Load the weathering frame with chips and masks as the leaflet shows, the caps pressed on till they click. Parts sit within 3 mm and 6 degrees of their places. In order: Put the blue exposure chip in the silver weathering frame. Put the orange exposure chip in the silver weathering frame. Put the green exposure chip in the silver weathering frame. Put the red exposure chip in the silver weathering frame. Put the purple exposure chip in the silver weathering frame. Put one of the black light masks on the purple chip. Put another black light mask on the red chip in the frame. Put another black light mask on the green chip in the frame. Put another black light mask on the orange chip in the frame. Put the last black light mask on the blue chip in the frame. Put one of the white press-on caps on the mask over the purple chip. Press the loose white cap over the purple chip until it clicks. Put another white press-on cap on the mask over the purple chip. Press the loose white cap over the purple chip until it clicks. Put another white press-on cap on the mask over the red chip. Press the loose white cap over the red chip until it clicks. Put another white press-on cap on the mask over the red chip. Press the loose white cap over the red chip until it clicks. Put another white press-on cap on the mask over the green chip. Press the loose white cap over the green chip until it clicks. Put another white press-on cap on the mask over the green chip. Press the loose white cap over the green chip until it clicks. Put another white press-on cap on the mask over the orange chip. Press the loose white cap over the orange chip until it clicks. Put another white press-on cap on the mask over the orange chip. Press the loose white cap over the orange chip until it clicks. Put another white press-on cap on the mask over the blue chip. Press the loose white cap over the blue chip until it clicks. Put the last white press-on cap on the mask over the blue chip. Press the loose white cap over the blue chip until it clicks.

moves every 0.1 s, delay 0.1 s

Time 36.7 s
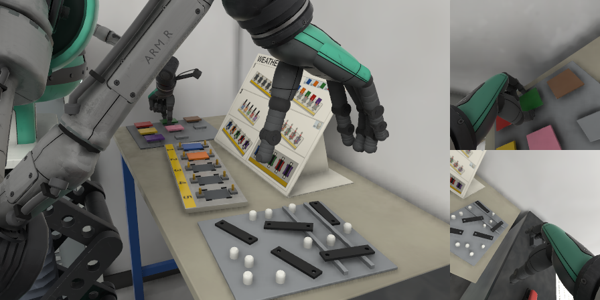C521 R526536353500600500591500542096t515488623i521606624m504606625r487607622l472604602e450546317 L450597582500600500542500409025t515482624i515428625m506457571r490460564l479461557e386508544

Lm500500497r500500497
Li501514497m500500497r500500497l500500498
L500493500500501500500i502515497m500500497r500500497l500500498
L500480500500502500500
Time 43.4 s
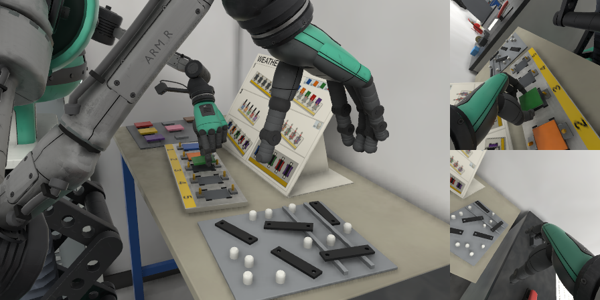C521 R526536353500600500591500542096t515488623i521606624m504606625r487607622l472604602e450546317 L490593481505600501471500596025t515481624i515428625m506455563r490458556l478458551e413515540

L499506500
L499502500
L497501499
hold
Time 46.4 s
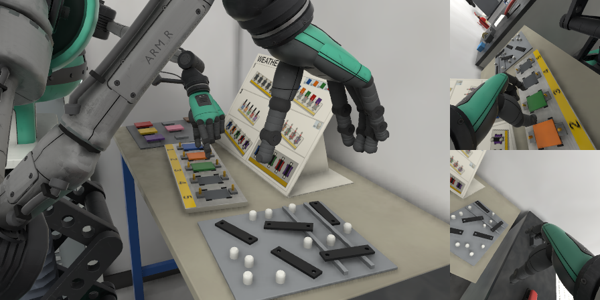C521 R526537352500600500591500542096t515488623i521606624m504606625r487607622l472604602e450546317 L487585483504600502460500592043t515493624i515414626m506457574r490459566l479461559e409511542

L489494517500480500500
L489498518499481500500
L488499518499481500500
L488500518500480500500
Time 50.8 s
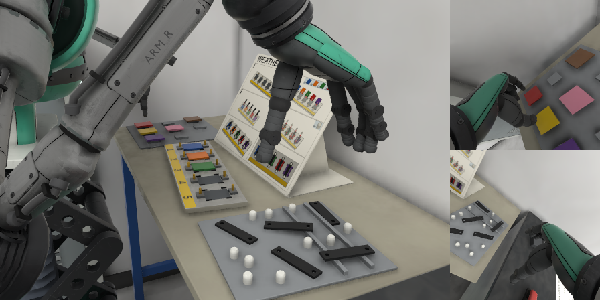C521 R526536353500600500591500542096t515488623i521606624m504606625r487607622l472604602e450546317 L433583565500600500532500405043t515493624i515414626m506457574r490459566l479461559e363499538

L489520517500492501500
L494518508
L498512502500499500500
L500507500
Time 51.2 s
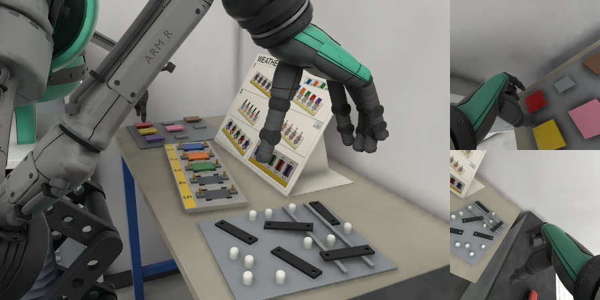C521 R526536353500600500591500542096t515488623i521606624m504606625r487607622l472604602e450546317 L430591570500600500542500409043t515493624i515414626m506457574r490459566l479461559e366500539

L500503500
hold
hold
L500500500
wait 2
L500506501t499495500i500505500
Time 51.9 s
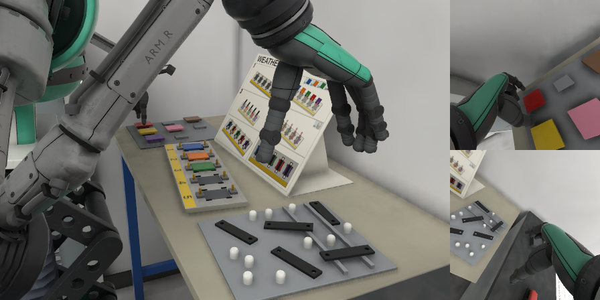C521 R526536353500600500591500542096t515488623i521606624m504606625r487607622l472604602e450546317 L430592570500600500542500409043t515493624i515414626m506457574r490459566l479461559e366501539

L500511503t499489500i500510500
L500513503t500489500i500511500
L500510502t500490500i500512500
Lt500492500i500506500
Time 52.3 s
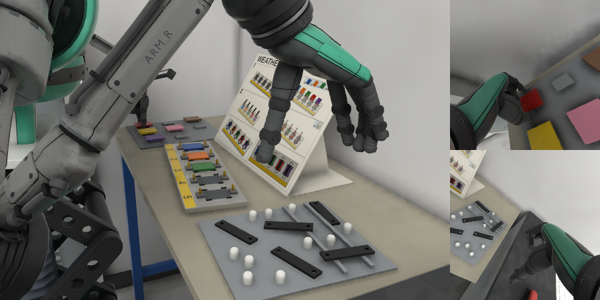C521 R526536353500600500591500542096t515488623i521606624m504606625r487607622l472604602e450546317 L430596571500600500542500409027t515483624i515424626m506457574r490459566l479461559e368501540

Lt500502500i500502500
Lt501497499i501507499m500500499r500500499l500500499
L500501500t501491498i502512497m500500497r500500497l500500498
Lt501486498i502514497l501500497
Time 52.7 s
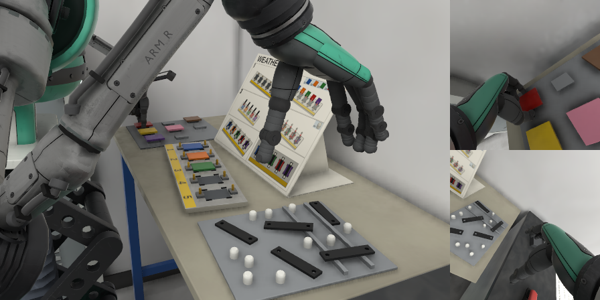C521 R526537352500600500591500542096t515488623i521606624m504606625r487607622l472604602e450546317 L430597571500600500542500409026t515483624i515427626m506457573r490459565l479461559e369502540

Lm500500497r500500497
Lt501484497i501514497m500500497r500500497l501499497
Lm500500497
Lm500500497r500500497l500500498
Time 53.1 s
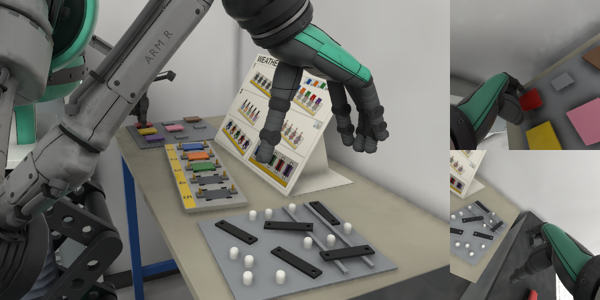C521 R526537352500600500591500542096t515488623i521606624m504606625r487607622l472604602e450546317 L430597571500600500542500409024t515482624i515428625m507457569r490459561l479461555e369502540

L500493500t501486497m500500497l500500498
L500480500500501500500m500500497r500499497l500500498
L502470497500505500500
L504469492500512500500t501485497m500499498r499499498l500499499
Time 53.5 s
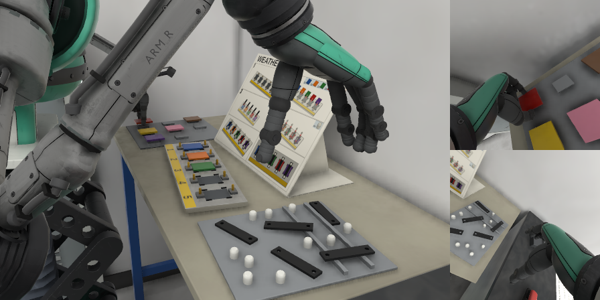C521 R526536353500600500591500542096t515488623i521606624m504606625r487607622l472604602e450546317 L430590571500600500539500408025t515482624i515428625m507457565r491459558l479461553e365500539

L507475486500516500500
L510484483500518500500e486498494
L512492480500519500500t501485498m500499499r500499499l500499499
L513498479500520500500
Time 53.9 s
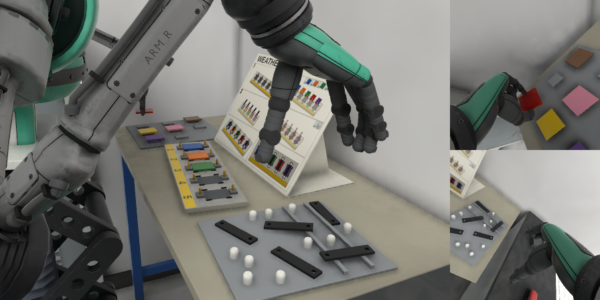C521 R526537352500600500591500542096t515488623i521606624m504606625r487607622l472604602e450546317 L433583566500600500519500402025t515482624i515428625m507456564r490458557l479460552e361498537

L513498479500519500500
L512500478500519500500
L512500478500519500500
L512500479500519500500
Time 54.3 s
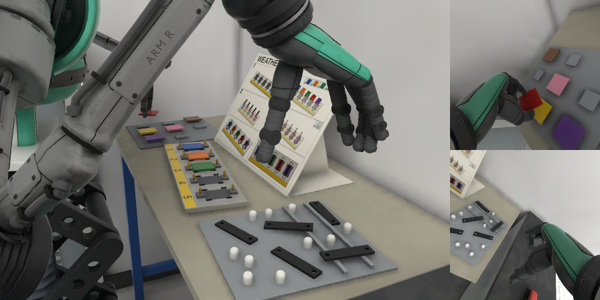C521 R526536353500600500591500542096t515488623i521606624m504606625r487607622l472604602e451547316 L439583556499600500489500401025t515482624i515428625m506455563r490458556l478459551e359498536

L512500479500519500500
L512500479500519500500
L512500478500519500500
L513499478500520500500
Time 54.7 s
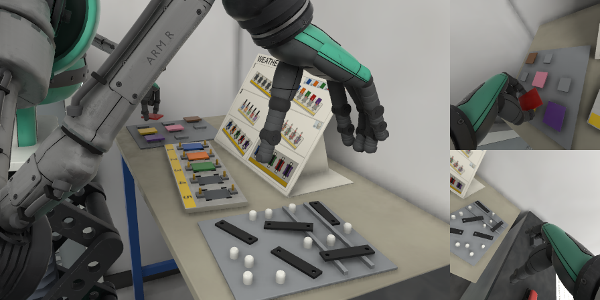C521 R526537353500600500591500542096t515488623i521606624m504606625r487607622l472604602e451547316 L444583548499600501466501406025t515482624i515428625m506455563r490458556l478459551e358497535

L513499478500520500500
L512500479500519500500
L512500479500519500500
L512500479500519500500
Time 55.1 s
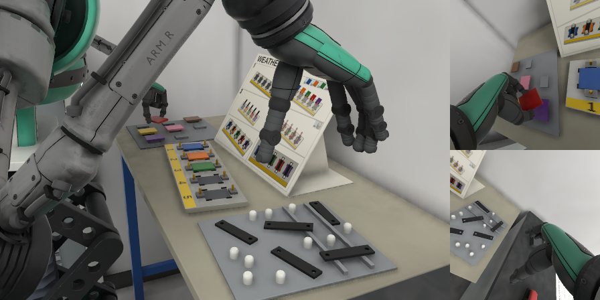C521 R526537353500600500591500542096t515488623i521606624m504606625r487607622l472604602e451547316 L449583539499600502442501419025t515482624i515428625m506455563r490458556l478459551e359497536

L512500479500519500500
L512500479500519500500
L513499478500519500500
L513499478499519500500
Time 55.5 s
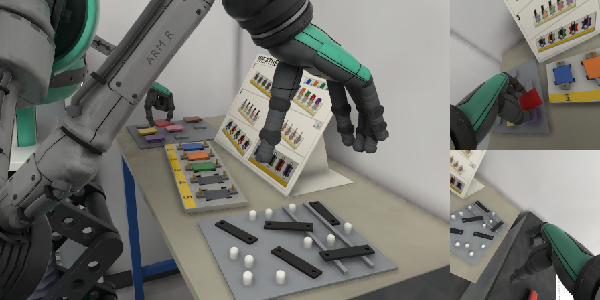C521 R526536353500600500591500542096t515488623i521606624m504606625r487607622l472604602e451547316 L454583531499600502422501438025t515482624i515428625m506455563r490458556l478459551e360498536

L512499479499519500500
L512500479500519500500
L512500479500519500500
L512500478500519500500
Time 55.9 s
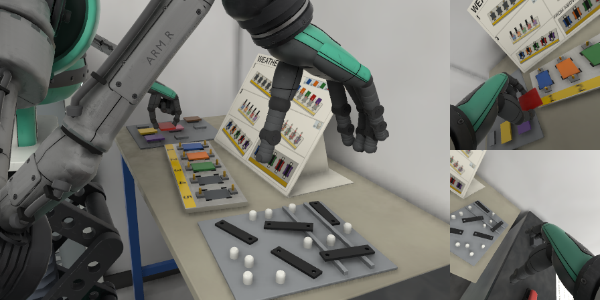C521 R526536353500600500591500542096t515488623i521606624m504606625r487607622l472604602e451547316 L460583521499600502407500464025t515482624i515428625m506455563r490458556l478459551e363499538

L513500479500519499500
L513500479500519499500
L512499479500519500500
L512499478500519500500
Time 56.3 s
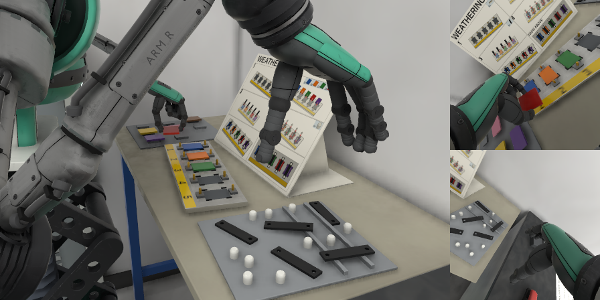C521 R526537353500600500591500542096t515488623i521606624m504606625r487607622l472604602e451547316 L464583514500600503401501487025t515482624i515428625m507455563r490458556l478459551e366501539

L512499478500520500500e516504506
L512500479500519500500e517503505
L513499479500519500500e519504505
L511501479500519500500e519504505
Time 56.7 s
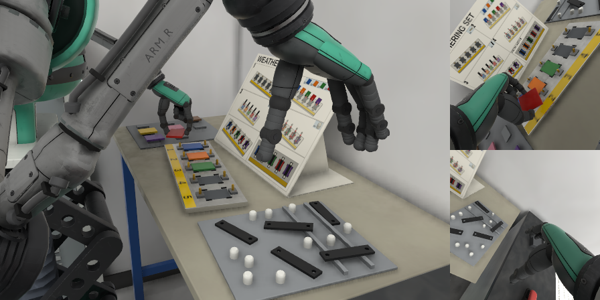C521 R526536352500600500591500542096t515488623i521606624m504606625r487607622l472604602e450546317 L469583505501600503401500514025t515482624i515428625m507455563r490458556l478459551e372503541

L512500479500519500500e519506504
L513499479500519499500e520504504
L512500478499519500500
L512499479500519499500
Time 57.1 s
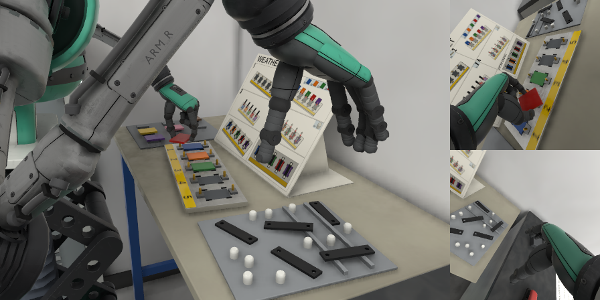C521 R526537353500600500591500542096t515488623i521606624m504606625r487607622l472604602e450546317 L475583495502600503410500543025t515482624i515428625m506455563r490458556l478459551e383505544

L512500478500519500500
L512500479500520500500
L512499479500520500500
L512499479500519500500
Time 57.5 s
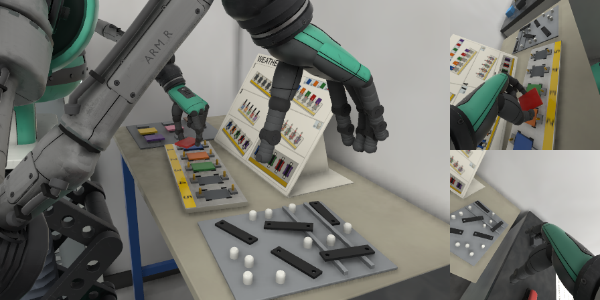C521 R526536353500600500591500542096t515488623i521606624m504606625r487607622l472604602e450546317 L480583486503600503425500566025t515482624i515428625m506455563r490458556l478459551e394507544

L512499478500519499500
L513500479500519499500
L512500479500519500500
L512500479500519500500
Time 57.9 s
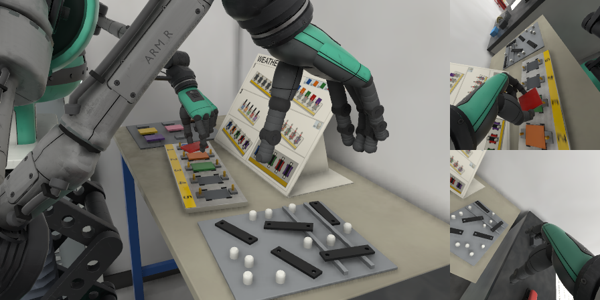C521 R526536353500600500591500542096t515488623i521606624m504606625r487607622l472604602e450546317 L485583479504600503442500582025t515482624i515428625m507455563r490458556l478459551e403508543

L513500478500519500500e532503492
L514500476500519499500e534503490
L515504475500516499500
L515512474499510500500
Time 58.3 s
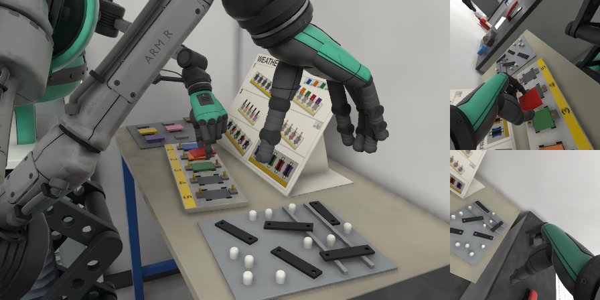C521 R526537353500600500591500542096t515488623i521606624m504606625r487607622l472604602e450546317 L491584468505600502468500595025t515482624i515428625m506455563r490458556l478459551e419511539

L512516479499505500500
L506516488
L501511497
L500507500
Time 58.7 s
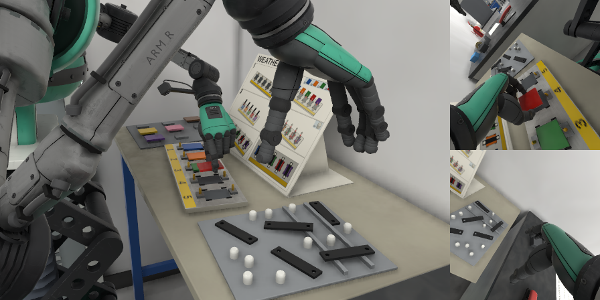C521 R526537352500600500591500542096t515488623i521606624m504606625r487607622l472604602e450546317 L494589462504600501473501596025t515482624i515428625m506455563r490458556l478459551e425514536

L500503500
hold
hold
hold
hold
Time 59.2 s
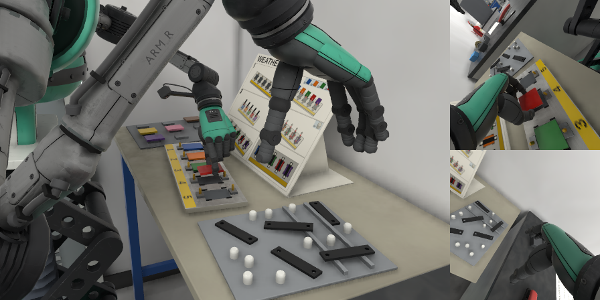C521 R526536353500600500591500542096t515488623i521606624m504606625r487607622l472604602e450546317 L494590462505600501472501596025t515482624i515428625m507455563r490458556l478459551e426515535

hold
L499502500
L499504499501501500500
L499508499t500485497r500499499l500499500
L500510499
L500509500
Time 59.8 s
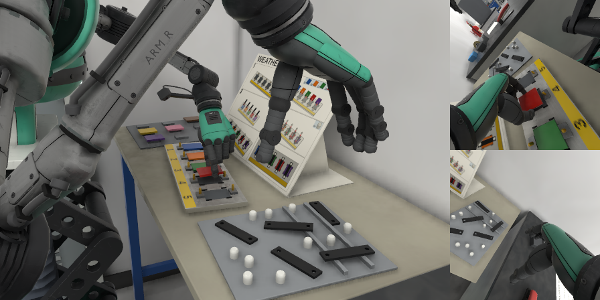C521 R526536353500600500591500542096t515488623i521606624m504606625r487607622l472604602e450546317 L494592462505600501473500596025t515482624i515428625m507455563r490457556l478458551e426516535

L500506500
L498503500
L497501500
L497500500
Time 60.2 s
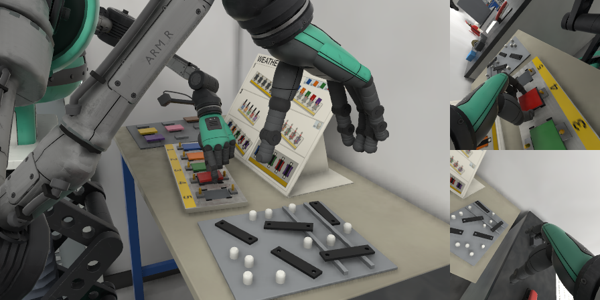C521 R526537353500600500591500542096t515488623i521606624m504606625r487607622l472604602e450546317 L494595462505600501473500596025t514482624i515428625m506455563r490457556l478458551e426518534

hold
hold
hold
hold
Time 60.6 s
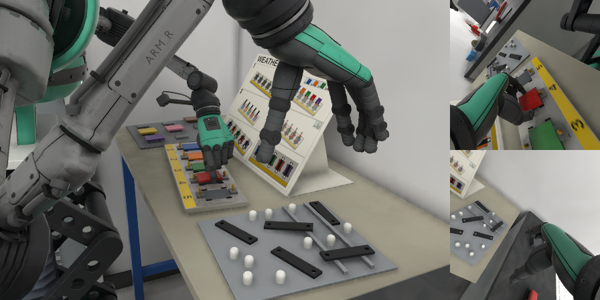C521 R526537353500600500591500542096t515488623i521606624m504606625r487607622l472604602e450546317 L493595462505600501473500596025t514482624i515428625m507455563r490457556l478458551e426517535

hold
L499499499
hold
hold
hold
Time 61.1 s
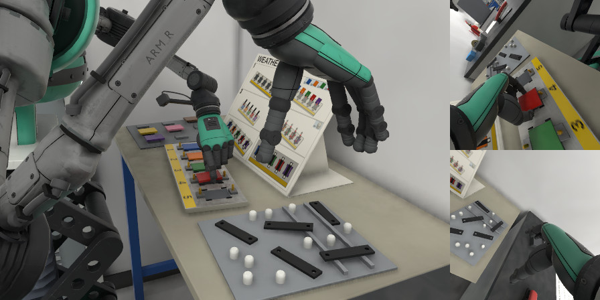C521 R526537353500600500591500542096t515488623i521606624m504606625r487607622l472604602e450546317 L493595462505600501473500596025t513482624i514428625m506455563r490457556l478458551e426517535

Lt501492499i501507499
L499499500t501500500i500501500
Lt500501500i500499500
Lt500501500i500499500
Lt500502500i500498500
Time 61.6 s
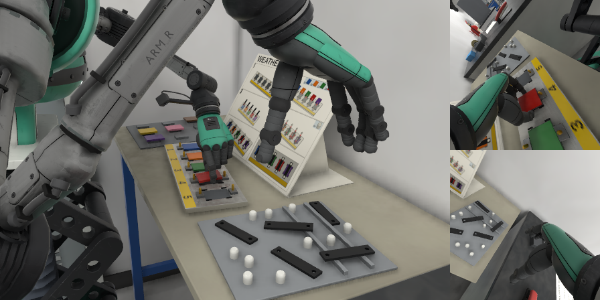C521 R526537353500600500591500542096t515488623i521606624m504606625r487607622l472604602e450546317 L493595462505600501473500596028t513484624i514426625m506455563r490457556l478458551e426517535

Lt500502500i500497500
Lt501508500i500491500m500501504r500502504l501502502
Lt502509500i501489500m500500506l500501503
Lt502506500m500500506r500502507l501502505
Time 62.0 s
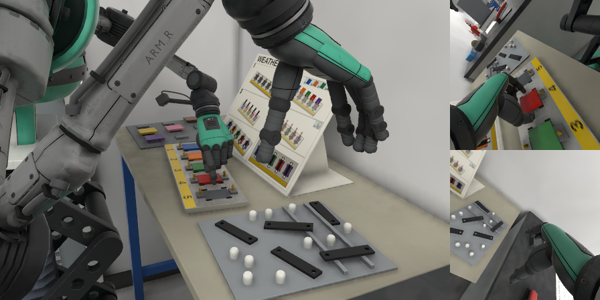C521 R526537353500600500591500542096t515488623i521606624m504606625r487607622l472604602e450546317 L493595462505600501473500596036t514489624i514420625m507456565r490458558l478459552e426517535

Lm500500506l500501503
Lm500501505r500500504
Lm500501504r500500502l500500502
Lr500500502
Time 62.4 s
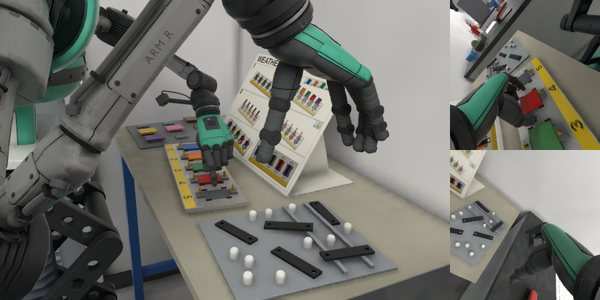C521 R526537353500600500591500542096t515488623i521606624m504606625r487607622l472604602e450546317 L493595462505600501473500596043t515493624i515414625m506456574r490459564l478460557e426517535

Lr500500502
Ll500500502
L500499500
L500492500
L499481501l501501501e498489504
L495473509500499500500e490484509
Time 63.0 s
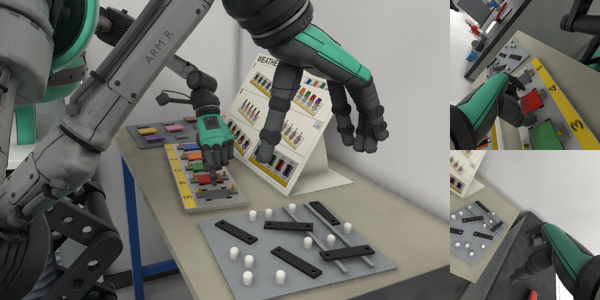C521 R526537353500600500591500542096t515488623i521606624m504606625r487607622l472604602e450546317 L493593462505600501473500596043t515493624i515414625m506456574r490459566l478460559e425516535

L488471521499498501500e477483514
L481478533499498501500e466487516
L476488541500498501500e460490515
L474497545500498501500e456493513
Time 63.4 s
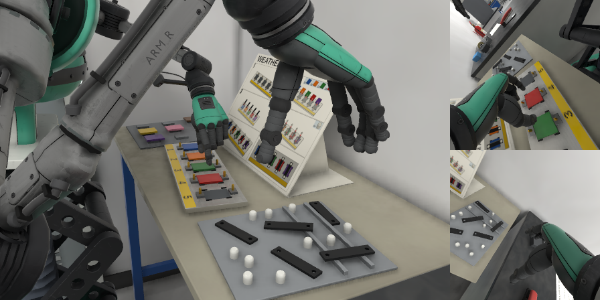C521 R526537352500600500591500542096t515488623i521606624m504606625r487607622l472604602e450546317 L488583471504600501471501596043t515493624i515414625m506456574r490459566l479461560e413510541

L474500546500497501500e456493510
L474500546500497502500
L473500545500497502500
L474500545
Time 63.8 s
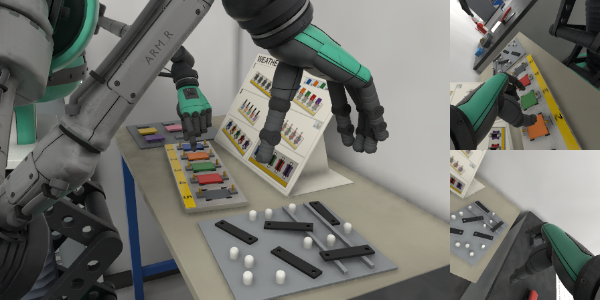C521 R526537353500600500591500542096t515488623i521606624m504606625r487607622l472604602e450546317 L477583490503600501467500594043t515493624i515414625m506456574r490459566l479461560e395507544

L473500546499498501500
L474500546499497501500
L474500546500497502500
L475500546500497502500
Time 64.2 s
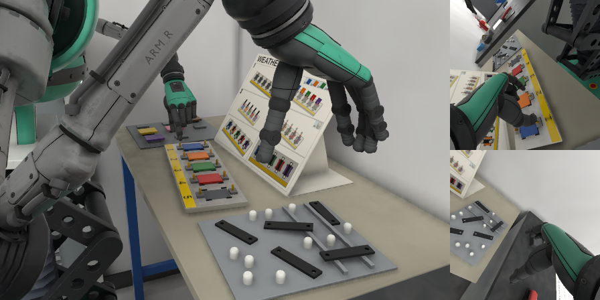C521 R526536353500600500591500542096t515488623i521606624m504606625r487607622l472604602e450546317 L466583508502600500464501593043t515493624i515414625m506456574r490459566l479461560e380504543

L474500546
L474501546500498501500
L474502545500497501500
L477508539
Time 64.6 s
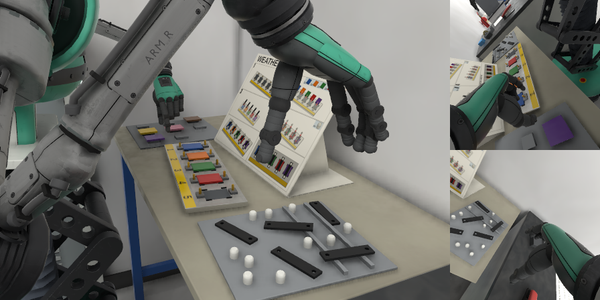C521 R526537353500600500591500542096t515488623i521606624m504606625r487607622l472604602e450546317 L456583525501600499461501592043t515493624i515414625m506456574r490459566l479461560e373502542

L483517530
L490521518
L496518508
L499511502
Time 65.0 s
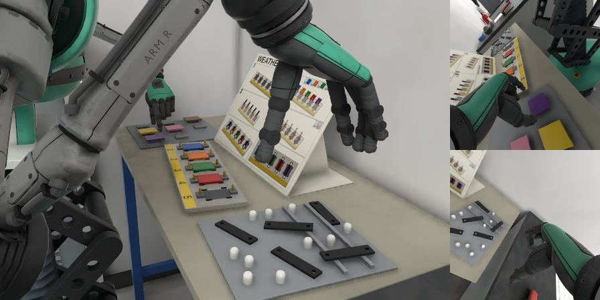C521 R526536353500600500591500542096t515488623i521606624m504606625r487607622l472604602e450546317 L449588537500600499459501591043t515493624i515414625m506456574r490459566l479461560e371502541

L500506499
L500503499
L500501500
L500500501500499500500
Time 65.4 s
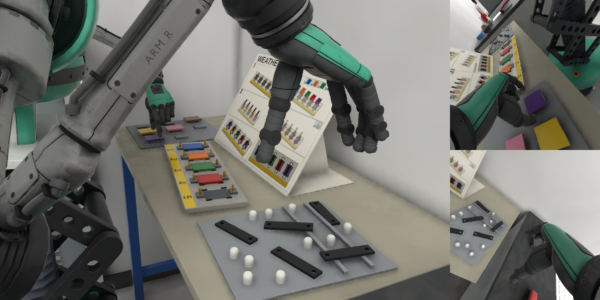C521 R526536353500600500591500542096t515488623i521606624m504606625r487607622l472604602e450546317 L448592538500600499459501591043t515493624i515414625m506456574r490459566l479461560e372503541

hold
hold
hold
L499506499t500495500i500506500
L498511498501499500500t500489500i500511500
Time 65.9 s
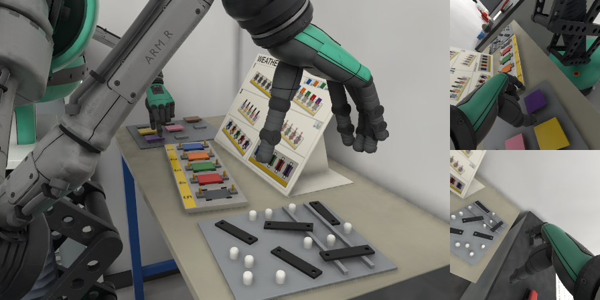C521 R526536353500600500591500542096t515488623i521606624m504606625r487607622l472604602e450546317 L448592538500600499458501591042t515493624i515414625m506456574r490459566l479461560e372503541

L498513498t500489500i500512500
L499510499t500490500i500511500
Lt500492500i500505500
L500502500t500501500i500502500
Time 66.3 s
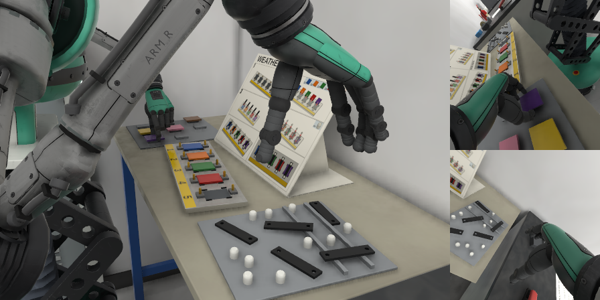C521 R526536353500600500591500542096t515488623i521606624m504606625r487607622l472604602e450546317 L448597537500600500458500591026t515482625i515426626m507456574r490459566l479461560e373504541

Lt501496499i501508499m500500498r500500498l500499498
Lt501490498i502513497m500500497r500500497l501500497
Lt501487498i502514497m500500497l501500497
Lt501484497i502515497m500500497r500500497l501500497
Li501514497m500500497r500500497
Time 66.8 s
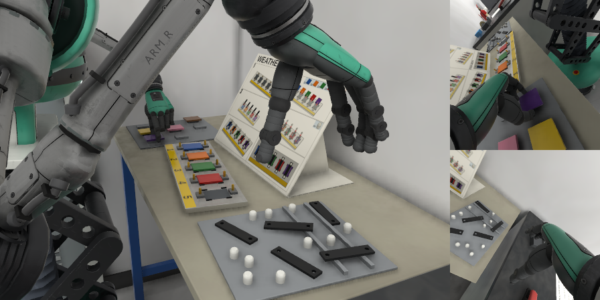C521 R526537353500600500591500542096t515488623i521606624m504606625r487607622l472604602e450546317 L448597537500600500458500591025t515482624i516428625m507456571r490460563l479461557e373504541

Lm500500497r500500497l500500498
Li501515497m500500497r500500497l500500498
hold
Lt501485498m500500497r500499497l500499498
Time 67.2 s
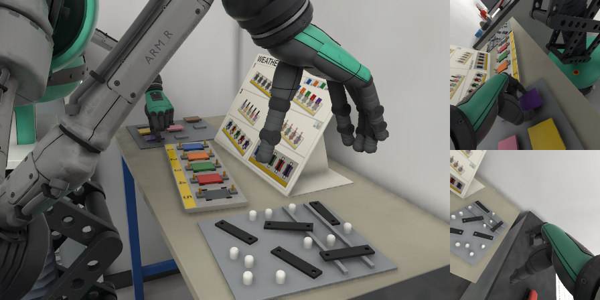C521 R526536353500600500591500542096t515488623i521606624m504606625r487607622l472604602e450546317 L448597537500600500458500591025t515482624i515428625m507456567r490460559l479461554e373504541

hold
L501500500
Lt501485497m500499498r499499499l500499499
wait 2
L500486500r500499499l500499499
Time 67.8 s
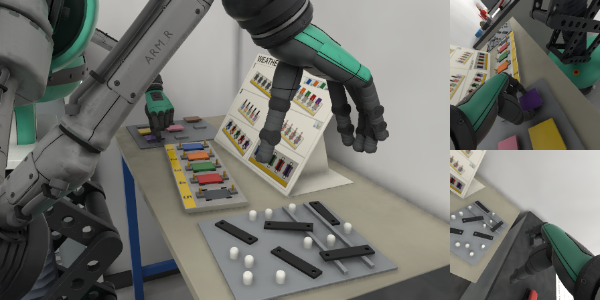C521 R526536353500600500591500542096t515488623i521606624m504606625r487607622l472604602e450546317 L448597537500600500458500591025t515482624i515428625m507455563r490458557l478459552e373504542

L501472497
L507464486500501500500
L514468472500502500500
L521480461500502500500
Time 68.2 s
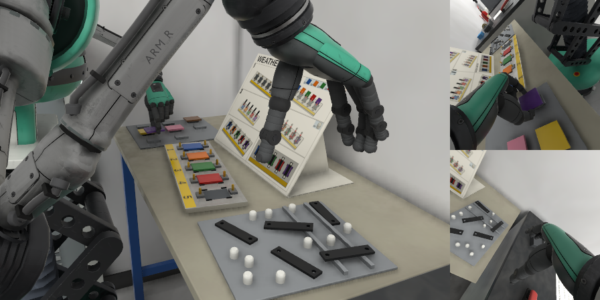C521 R526536353500600500591500542096t515488623i521606624m504606625r487607622l472604602e450546317 L449588535500600500458500591025t515482624i515428625m507455563r490457556l478458551e370501541

L525492454500502500500
L527499450500503499500
L526500449500503499500e526506506
L526500450500503499500e529504506
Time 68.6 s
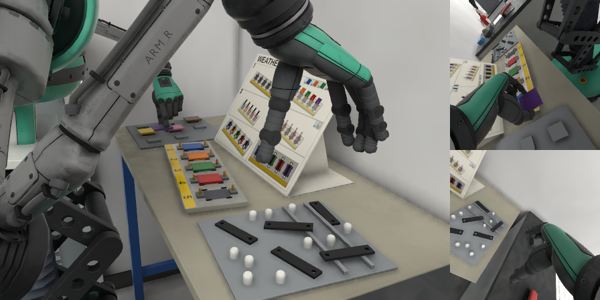C521 R526537353500600500591500542096t515488623i521606624m504606625r487607622l472604602e450546317 L460583515501600501462500592025t515481624i515428625m507455563r490457556l478458551e378504543

L527498451
L526500450500502499500
L526500450500502499500
L526500450500503499500
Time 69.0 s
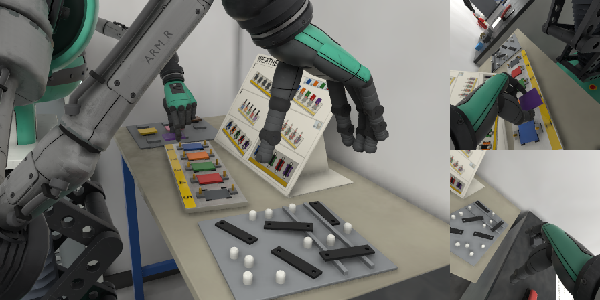C521 R526537353500600500591500542096t515488623i521606624m504606625r487607622l472604602e450546317 L471583495502600501465499593025t515481624i515428625m507455563r490457556l478458551e392507544

L526499450500503498500
L526499450500503498500e546506493
L526499450e549505489
L527499450500502499500e550505485
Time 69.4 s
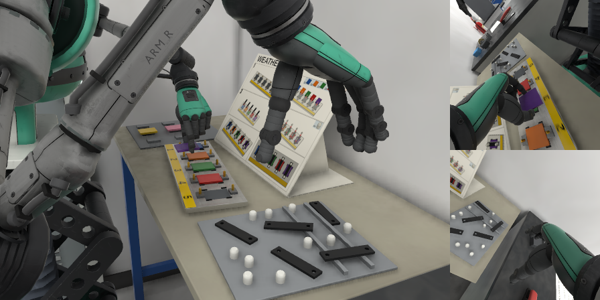C521 R526536353500600500591500542096t515488623i521606624m504606625r487607622l472604602e450546317 L482583475503600501468499595025t515481624i515428625m507455563r490457556l478458551e412510542

L527500450500502499500e548507481
L526500451500503499500e547506477
L525501452500503498500
L522508459
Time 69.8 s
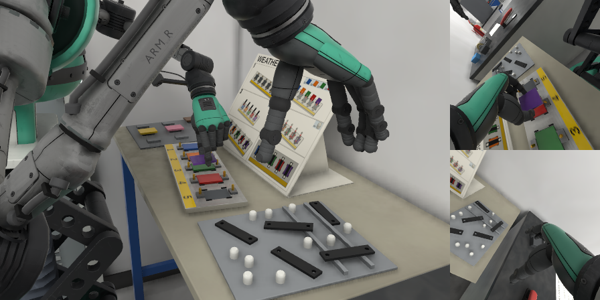C521 R526536353500600500591500542096t515488623i521606624m504606625r487607622l472604602e450546317 L493583455503600502472499596025t515481624i515428625m507455563r490457556l478458551e431512533

L517515468
L510517482
L504514494
L500510500
